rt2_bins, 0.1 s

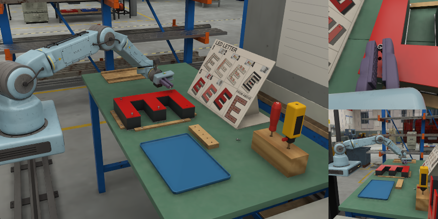R 688 150 89, 26 -94 -21, -96 -26 -2, 8. Base. Camera 124 -1131 622, 35 83 -42, 92 -39 1

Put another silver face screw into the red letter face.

0 131 128 125 128 124 128 235 128 128 128
